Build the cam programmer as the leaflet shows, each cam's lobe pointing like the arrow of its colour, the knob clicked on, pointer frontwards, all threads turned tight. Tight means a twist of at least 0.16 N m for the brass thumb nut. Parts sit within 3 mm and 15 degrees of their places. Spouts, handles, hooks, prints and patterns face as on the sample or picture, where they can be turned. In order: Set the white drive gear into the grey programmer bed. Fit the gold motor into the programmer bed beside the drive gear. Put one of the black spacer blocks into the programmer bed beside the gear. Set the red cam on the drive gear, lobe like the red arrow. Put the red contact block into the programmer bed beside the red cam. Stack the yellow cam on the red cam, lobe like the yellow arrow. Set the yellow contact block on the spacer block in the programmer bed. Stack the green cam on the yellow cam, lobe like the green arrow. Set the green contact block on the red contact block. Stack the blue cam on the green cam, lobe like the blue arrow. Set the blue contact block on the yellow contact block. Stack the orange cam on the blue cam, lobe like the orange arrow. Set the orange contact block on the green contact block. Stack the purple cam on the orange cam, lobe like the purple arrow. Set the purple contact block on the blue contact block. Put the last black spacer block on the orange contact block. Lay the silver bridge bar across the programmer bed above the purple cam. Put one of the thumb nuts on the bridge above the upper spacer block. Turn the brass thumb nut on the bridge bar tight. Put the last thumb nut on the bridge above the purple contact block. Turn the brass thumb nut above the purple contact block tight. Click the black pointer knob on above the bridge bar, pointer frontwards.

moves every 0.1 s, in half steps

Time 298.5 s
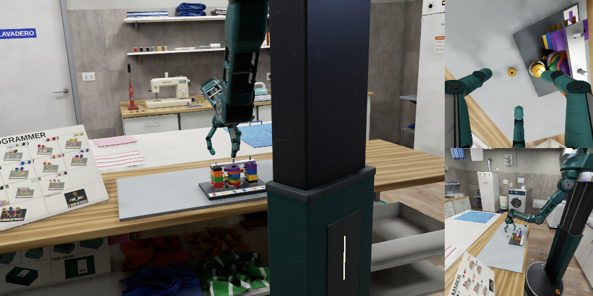C514 R500593600500600499439499421091t500441653i544525652m456525653e506541523

R499550519503498501500t500509500i490494500m510494500
R499544514502498499500t500509500i490494500m510494500
R498536513502498499500t500510500i490494500m511494500
R498530508t500512500i489494500m511494500
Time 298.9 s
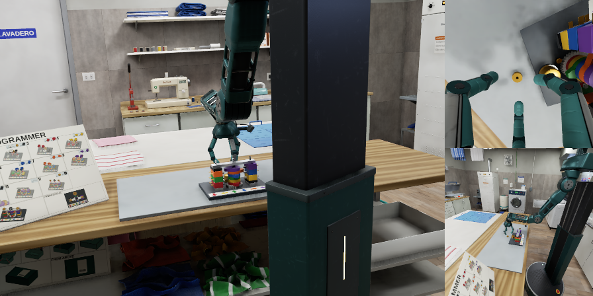C514 R499603603500600500440500420065t500452652i532519653m468518653e505540526

R499522503t500512500i491495500m505497500
R501514502t500512500i495497500m505497500
R500506500t500512500i497498500
R500502500t500503499i495497498m506497498
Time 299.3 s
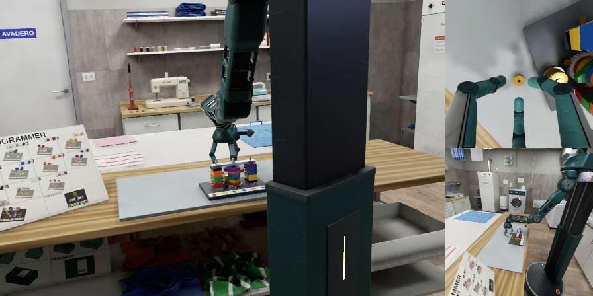C514 R499607604500600500440500420043t500467653i524514653m475514653e505539526

Rt500512496i482490492m518490492
Rt500504500i501500500m500500501
R500502500t500507498i495497498m506497498
R500516500t500498502i509505504m491505504
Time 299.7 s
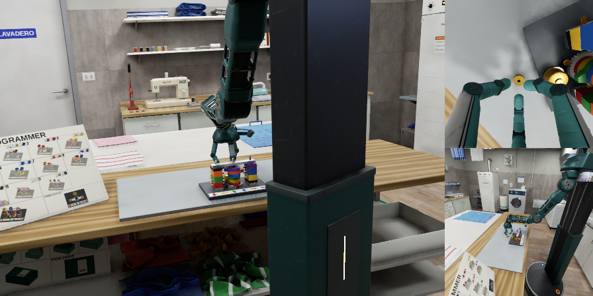C514 R499607604500600500440500420027t500475651i517510650m483510651e505539526

R502530499
R500532500
R500530500t500501501i499499501m502499501
R500522500t500505500i496498500m505497500
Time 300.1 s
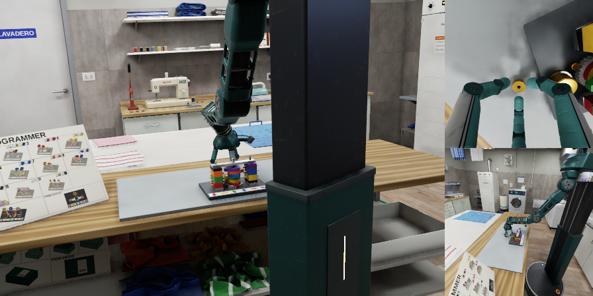C514 R499614604500600500440500420035t500473652i522513653m478513653e505538528

R500512500
R500506500t500505500i495497500m505497500
R500504500t500505500m503498500
Rt500503499i496497498m505497498
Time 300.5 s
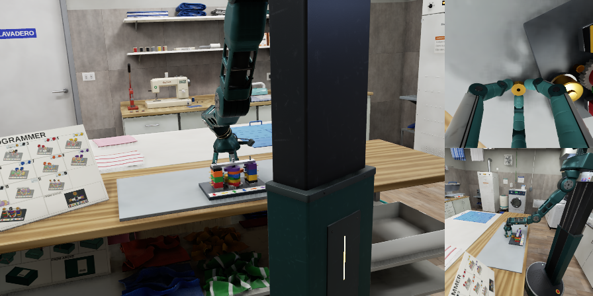C514 R499616604500600500440500420023t500479653i517510653m483510653e505538529

Rt500508496i489493494m512493493
Rt500511494i485491491m516491490
Rt500511494m515491491
R500496500t500515493i481489489m519489489
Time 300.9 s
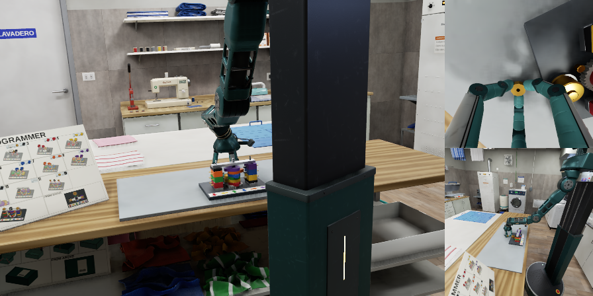C514 R499616604500600500440500420020t500480652i515509651m485508651e505538529

R500484500t500518491i479488487m521488487
R500468500t500519490i477487485m523486485
R499446498
R501428497m522487485
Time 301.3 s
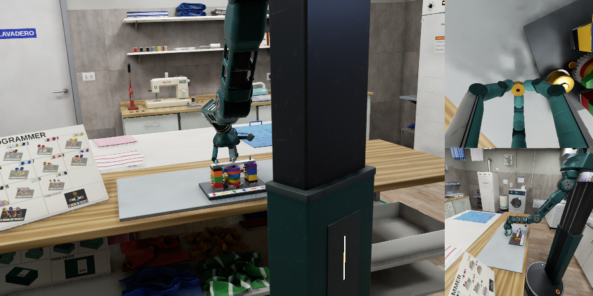C514 R499609604500600500440500420019t500481651i515509651m486508651e505539527

R502412499
R500404500
R500410500
R500422500
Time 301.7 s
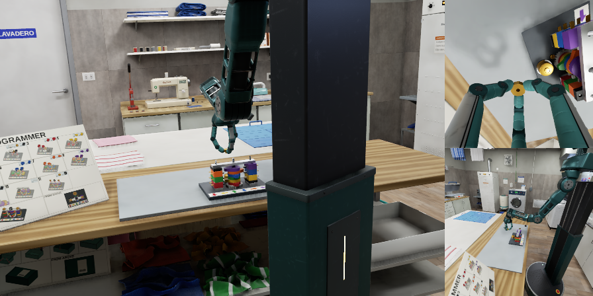C514 R499589604500600501440501420019t500481651i515509651m486508651e505540526

R500442500
R500460500
R500480500
hold
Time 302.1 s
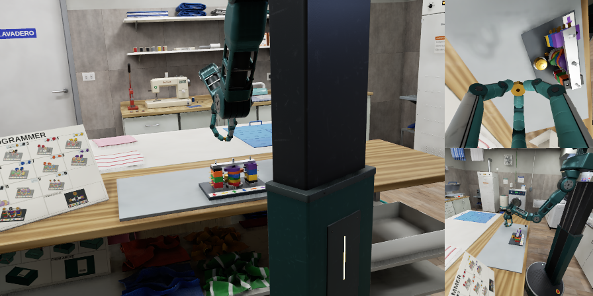C514 R499580604500600500440500420019t500481651i515509651m486508651e505539527

hold
hold
B497500503
Ri478486485m522486486 B487500513
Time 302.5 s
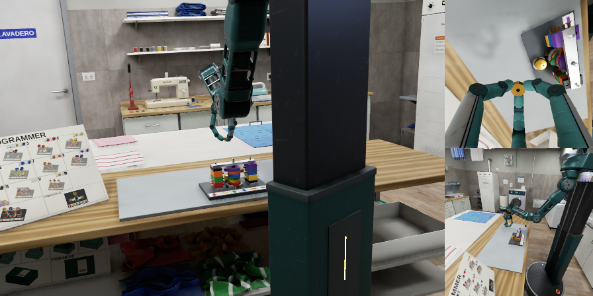C514 R499580603500600500440500420019t500481651i515509651m486508651e505539527

Ri478486485m522486486 B472499528
R501496493t500520490i478486485m522486486 B459498542
R505492488501498502500i479486486m522486486 B449498551
R506494490t500519490i479486486m521486486 B443497556
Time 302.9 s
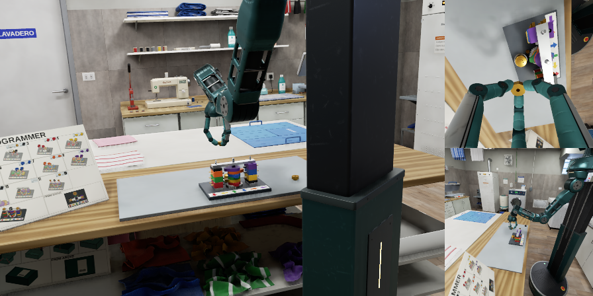C514 R494580584500600500452500412019t500481651i515509651m486508651e510539512

Ri479486486m521486486 B441497559
Ri479486486m521486486 B443497556
Ri480486486m521486486 B448498550
Ri480486486m520486486 B458498542
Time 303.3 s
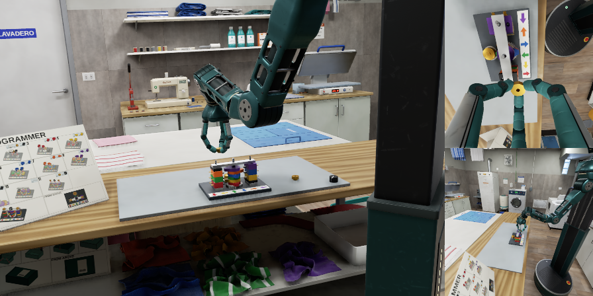C514 R493580559500600500468500405019t500481651i515509651m486508651e520539490

Ri480486486m520486486 B470499531
Ri480486486m520486486 B484499516
R497502506i480486486m521486486
Ri480486486m521486486
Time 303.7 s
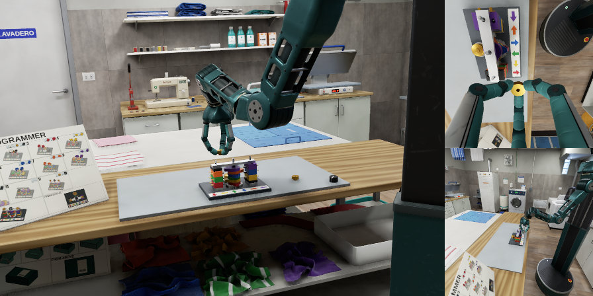C514 R494579552500600500472500404019t500481651i515509651m486508651e525539483

Ri480485486m521486486
Ri480485486m520486486
Ri480485486m520486486
Ri480485486m520486486
